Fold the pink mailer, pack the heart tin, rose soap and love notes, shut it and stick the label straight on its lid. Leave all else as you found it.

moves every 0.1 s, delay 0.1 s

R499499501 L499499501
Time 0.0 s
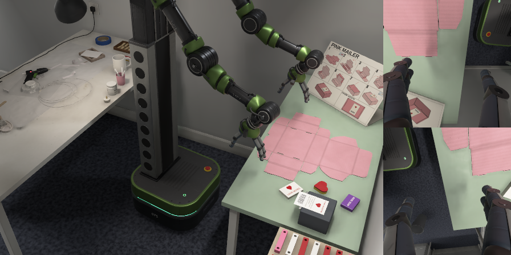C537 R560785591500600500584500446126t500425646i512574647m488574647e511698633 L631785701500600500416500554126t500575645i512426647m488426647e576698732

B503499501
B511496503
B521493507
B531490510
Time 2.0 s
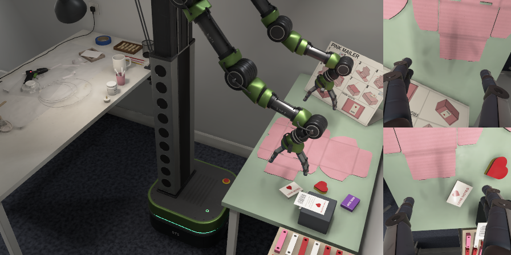C537 R600785567500600500589500453126t500425646i512574647m488574647e548698604 L662785683500600500411500547126t500575645i512426647m488426647e604697709

hold
hold
hold
hold
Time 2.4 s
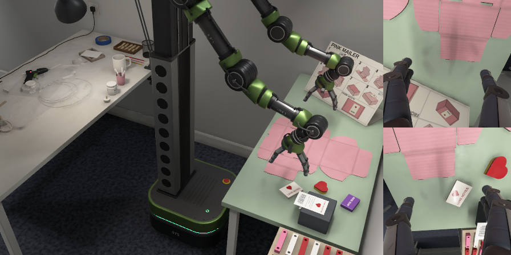C537 R600785567500600500588500453126t500425646i512574647m488574647e547698604 L662785682500600500411500547126t500575645i512426647m488426647e604698709

L499499500
R501499503499496498500t500506500i500494500m500494500 L499499498500504498500t500493500i500507500m500507500
R506497508495485494500t500512500i500488500m500488500 L497498492498515494500t500488500i500512500m500512500
R511496515492474491500t500511500i500489500m500489500 L496496487497526490500t500489500i500511500m500511500
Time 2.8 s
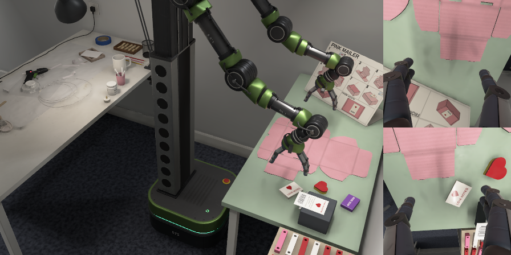C537 R600785567501600500590499455124t500429646i512570647m488570647e547698604 L662785682501600500413501549123t500571646i512431647m488431647e604698709

R514494520490466490500t500511499i500490499m500490499 L494495482497533487500t500489500i500511500m500511500
R516493522490464491500t500511499i500489499m500489499 L494493481498536486500t500489500i500511500m500511500
R518494523490463492500t500511500i500489500m500489500 L495494479499537486500t500489500i500511500m500511500
R520495522490463492500t500512500i500488500m500488500 L496495478500538487500t500489500i500511500m500511500
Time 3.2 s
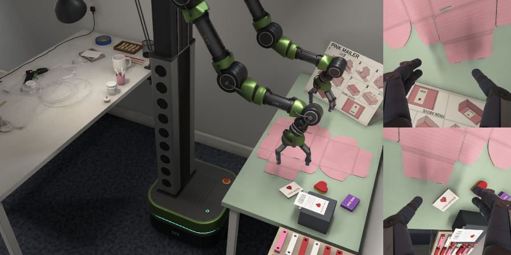C537 R605783572512599492598487487097t500442645i512556647m488556647e540707614 L661783677512599495433512574097t500558646i512444647m488444647e593705709

R521496521490463492500t500508501i500494501m500494501 L497496477500537487500t500499500i500501500m500501500
R520495521490463492500t500501500i500499500m500499500 L496495477499537487500t500488500i500509500m500509500
R519495521490463492500t500505500i500496500m500496500 L495495478499537487500t500496500i500504500m500504500
R518494521490462491500t500517498i500486499m500486499 L495494479498538486500
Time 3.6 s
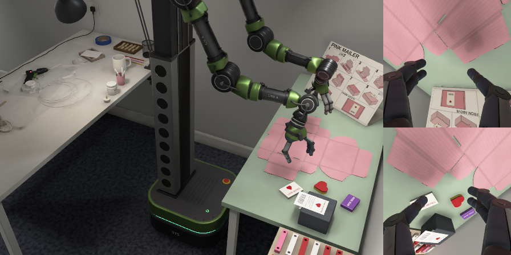C537 R613782580527596489590479537078t500452646i512547647m488547647e535711622 L660782668524596484479521596074t500546646i512454647m488454647e582711710

R519495521490462491500t500501500i500499500m500499500 L496495479498538486500
R518495520490463491500t500497500i500501500m500501500 L497495480498537487500
R517496518491466491500t500493500i500505500m500505500 L497496481498534488500
R514496515492473493500t500497500 L498496485499528490500
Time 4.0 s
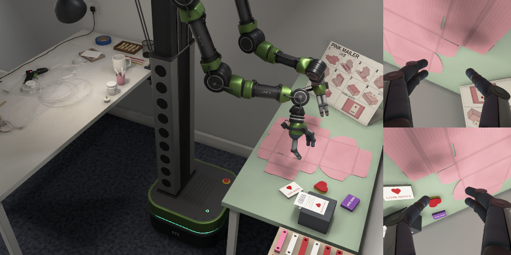C537 R620780587540591493563478575069t500457646i512543647m488543647e527715628 L659780660528591471526522594073t500546646i512455647m488455647e573715714

R508497509495483495500 L498497491499517493500
R503498505
hold
hold
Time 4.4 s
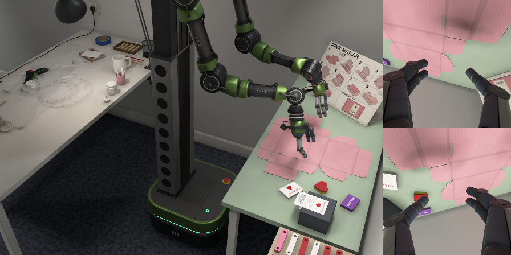C537 R623779590546589497546480587072t500455646i512544647m488544647e523717630 L659779657529589464546520587073t500546646i512455647m488455647e569717717

hold
hold
hold
L498499501
R498499500
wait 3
R499500501 L499500500
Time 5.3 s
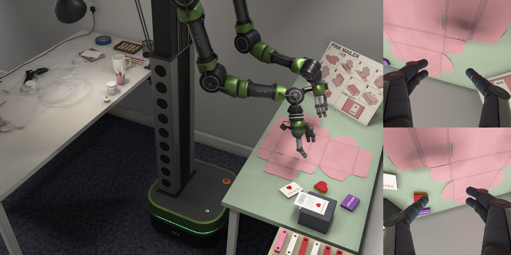C537 R623779590546589497546479587072t500455646i512544647m488544647e522717630 L658779657529589464545521587073t500546646i512455647m488455647e569717717

R499506501e502506499 L499506500e501506499
R499514501e502515499 L499514500e501515499
R499524500e502523499 L499524501e501523499
R500530500e502526499 L500530501e501526499
R500531500e502526499 L500531501e502526499
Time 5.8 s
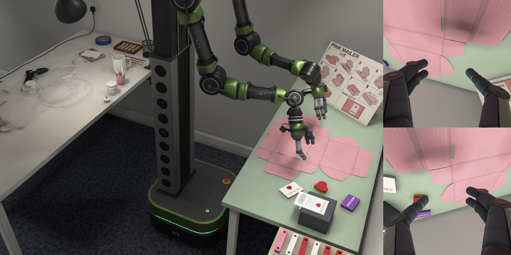C537 R623782590546589497546479587072t500455646i512544647m488544647e522721630 L658782657529589464545521587073t500546646i512455647m488455647e569721717

R500528501e502526499 L500528500e501526499
R499526501e501526500 L499526500e501526499
R499523501e501526500 L499523500e500526500
R499517500e501524500 L499516501e500524500
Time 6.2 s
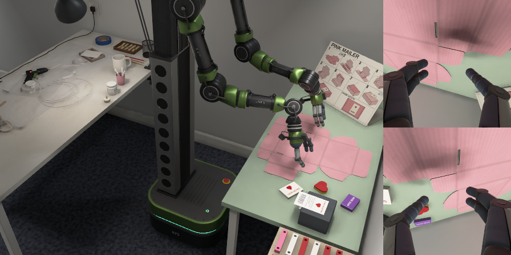C537 R623794590546589497546479587072t500455646i512544647m488544647e523730630 L659794657529589464545521587073t500546646i512455647m488455647e569730717

R499508500 L499508501
hold
hold
hold
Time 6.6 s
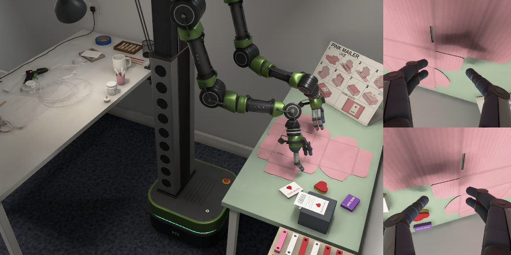C537 R623798590546589497546479587072t500455646i512544647m488544647e522736630 L658798657529589464545521587073t500546646i512455647m488455647e569736717

hold
hold
R500504501 L499504499
R500509502 L499509499
R500513502 L498513499
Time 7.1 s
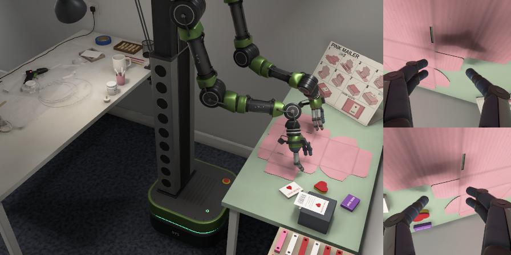C537 R623799590546589497546479587072t500455646i512544647m488544647e523736630 L658799657529589464545521587073t500546646i512455647m488455647e569736717

R499513503 L496513500
R491509509 L487509502
R482505516 L477504506
R472501520 L469500511
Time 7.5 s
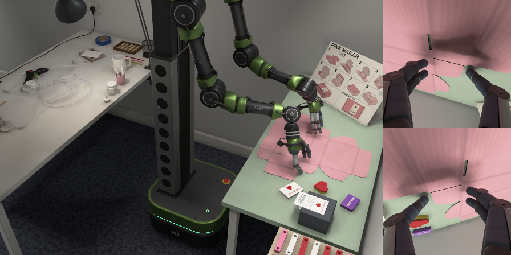C537 R622803592546589497546479587072t500455646i512544647m488544647e523736630 L656803657529589464545521587073t500546646i512455647m488455647e568736717

R467500520 L464500515
R465500520 L464500518
R465500519 L465500518
R465500518 L466500519t500500499
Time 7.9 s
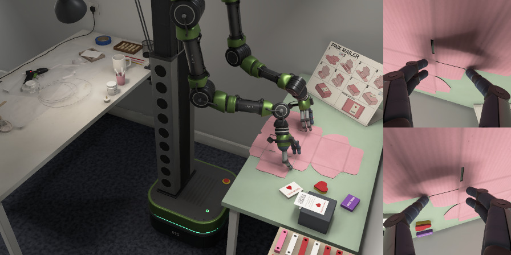C537 R612803599546589497546479587072t500455646i512544647m488544647e512739634 L645803662529589464545520587073t500546646i512455647m488455647e559739724

R465500518 L466500518499501500500
R466500518 L466500518
R469500516 L469500516
R478500511 L478500511
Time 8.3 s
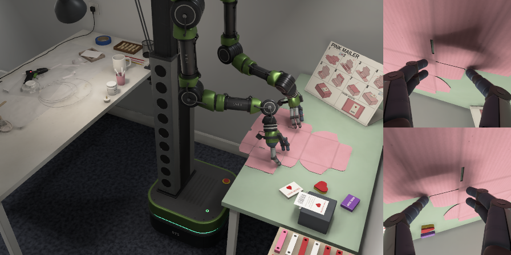C537 R600803605546589497546480587072t500455646i512544647m488544647e499740637 L634803668529588463546521586073t500545645i512455647m488455647e550740733

L489500506
Lt500500501
hold
hold
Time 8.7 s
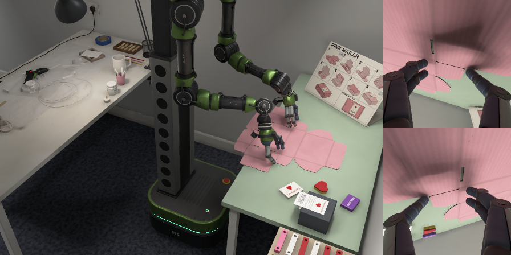C537 R596803607546589497546479587072t500455646i512544647m488544647e494740638 L630803670529588463546521586073t500545645i512455647m488455647e546740737

hold
R500495499 L501495501
R499491500500500499500 L503491501500500501500
R491487512496500497500 L508486501500501505500
R481488528492499495500 L512484500500502510500
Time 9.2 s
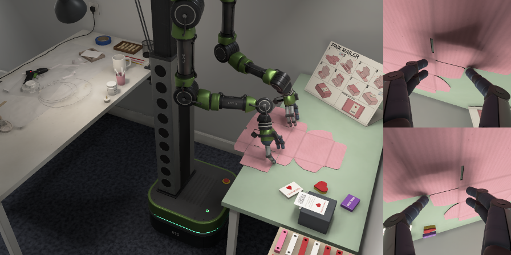C537 R596802607546589497546479587072t500455646i512544647m488544647e494740638 L630802670528589463546521586073t500545646i512455647m488455647e546740737

R470493544489500493500 L517482500499504515500
R465499553488500491500 L521481499497506520500
R463501556488500490500 L529480497492510524500
R462501557488499490500 L536480495485515526500
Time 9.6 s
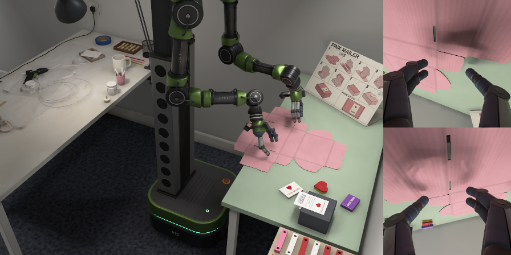C537 R590799616551585489545485588072t500455646i512544647m488544647e482739637 L634797670517591462546527585073t500545646i512455647m488455647e553740731

R461500558487499490500 L540484495477519521500
R461500559486500491500 L540490496471521514500
R465504553485500491500 L537499498467520506500
R471508544487500493500 L534505498464518500500
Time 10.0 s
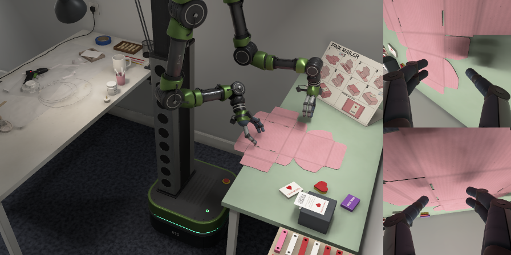C537 R578799635560576476543494590073t500455646i512544647m488544647e477737626 L645792668484583446548554569073t500545646i512455647m488455647e571736724

R482513528491500496500 L528511497463517496500
R491515514 L521514495463516493500
R497516505 L516515495466513490500
R499515501 L511514494471509489500
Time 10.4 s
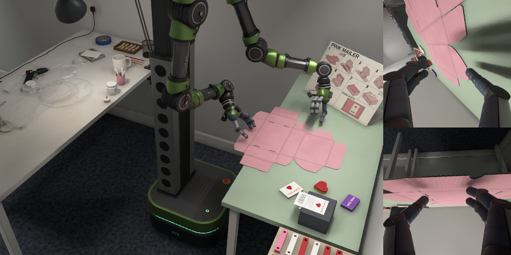C537 R569802649566567465543504590073t500455646i512544647m488544647e484738624 L657793666465550421560577523073t500545646i512455647m488455647e584732726

R499511500 L503510489481505491500
R499506500500500500500 L494505482
L487502476
L484500474
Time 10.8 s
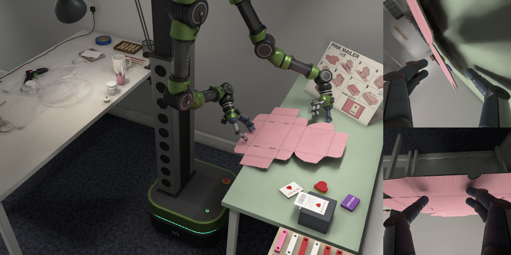C537 R569806649566567465544504590072t500455646i512544646m488544647e485738625 L660797662462532413568573497073t500545646i512455647m488455647e592728726

L485500474
R499498500 L486500476
R502490498 L491500484
R506481496 L495499492
